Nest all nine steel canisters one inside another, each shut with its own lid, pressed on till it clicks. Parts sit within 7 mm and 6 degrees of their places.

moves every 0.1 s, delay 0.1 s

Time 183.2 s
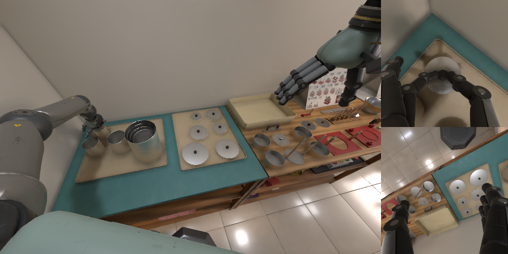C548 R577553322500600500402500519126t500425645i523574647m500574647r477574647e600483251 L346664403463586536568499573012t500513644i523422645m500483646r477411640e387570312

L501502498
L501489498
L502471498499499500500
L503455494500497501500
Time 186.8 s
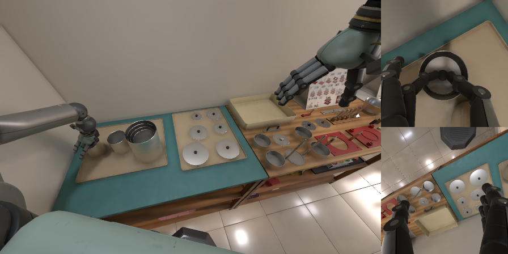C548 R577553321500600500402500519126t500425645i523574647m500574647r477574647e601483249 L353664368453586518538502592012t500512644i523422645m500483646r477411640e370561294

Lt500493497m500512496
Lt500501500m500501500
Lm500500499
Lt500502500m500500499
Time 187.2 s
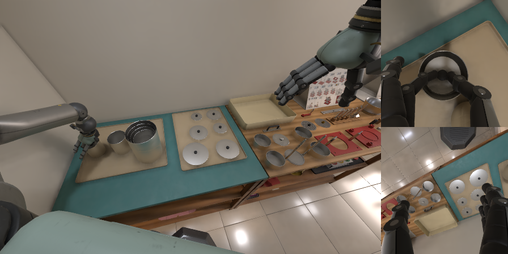C548 R577553321500600500402500519126t500425645i523574647m500574647r477574647e601483250 L353664368453586517538502592014t500513644i523422645m500481647r477411640e370561294

hold
Lt500505501m500499500
Lt500511501i500492496m500496500r500496497
Lt500514502i500486492m500495501r500491493
Lt500516503i500483489m500494501
L501499499t500515503i500487491r500494495
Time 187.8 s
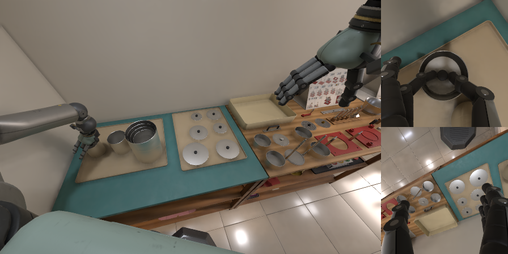C548 R577553321500600500402500519126t500425645i523574647m500574647r477574647e601483249 L353664368453586517538502592021t500517643i523416642m500478646r477409639e370561294

L501488499t500514503i500490492m500495501
L502477500501501500500t500507502i500491493m500499501r500491493
L506477504501503500500t500497499i500494496m500504499
L514484509500505500500t500486496i500501501m500517495r500494495
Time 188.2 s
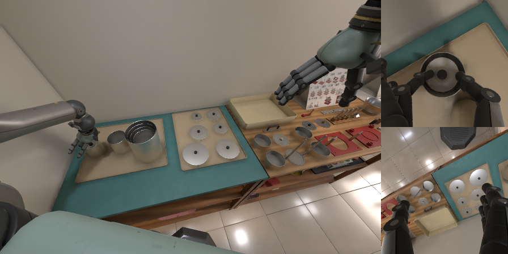C548 R578553321500600500402500519126t500425645i523574647m500574647r477574647e601483249 L353659367453586518539502592039t500530645i523401631m500473647r477406636e369560292

L525489518501509500500t500496500i500499500m500503500r500495496
L534494526501513500500t500497500m500504500r500497497
L538496531500515500500t500502501m500494502r500497497
L538495532500515499500
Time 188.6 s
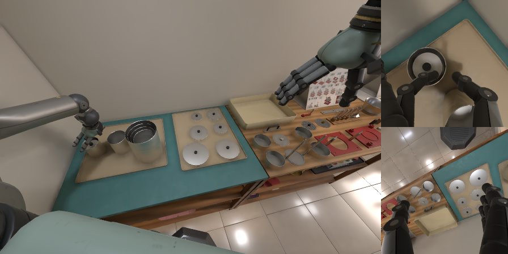C548 R578553321500600500402500519126t500425645i523574647m500574647r477574647e601483249 L363655376456586525551501586024t500523644i523398630m500481646r477399631e371559296

L538495531501515499500
L538495530501514500500e519498522
L537495529501514500500
L534494527501513500500
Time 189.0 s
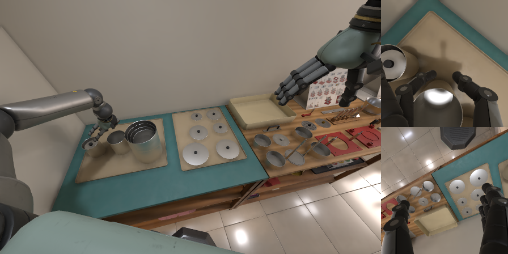C548 R577553321500600500402500519126t500425645i523574647m500574647r477574647e601483249 L380653390464587534569500573028t500524644i523398629m500478646r477398629e378559304

L526496520500510500500
L518497514500507500500
L517498513500506500500
L519499514501507500500
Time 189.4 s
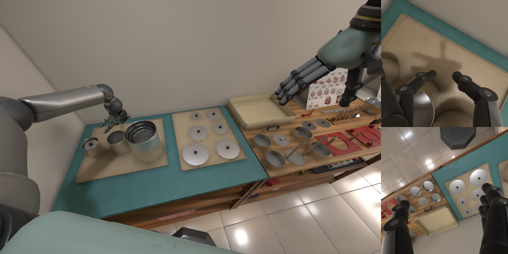C548 R577553321500600500402500519126t500425645i523574647m500574647r477574647e601483249 L391652400469587539579501561028t500524645i523398629m500478646r477397629e384558310

L518500513501507500500
L515502511500506500500
L520508515500507500500
L525515520500509500500
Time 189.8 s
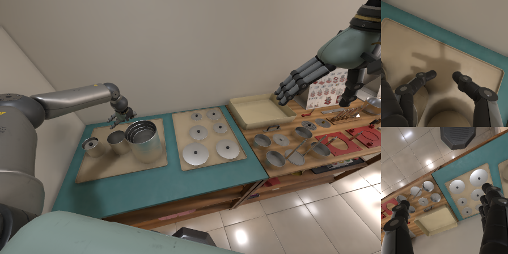C548 R577553321500600500402500519126t500425645i523574647m500574647r477574647e601483249 L399653407473587542585500553028t500524645i523398629m500478646r477397629e389559314

L531520525500509500500
L532521526501508500500
L526518520
L518513512
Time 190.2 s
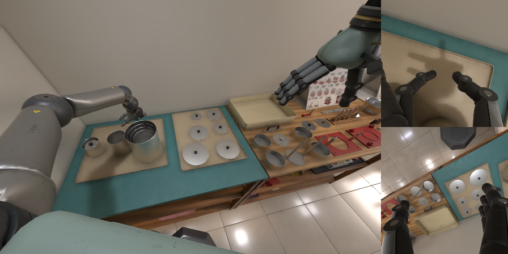C548 R577553321500600500402500519126t500425645i523574647m500574647r477574647e601483249 L411661418479587545591500541028t500524645i523398629m500478646r477397629e402565321

L509506505
hold
hold
hold
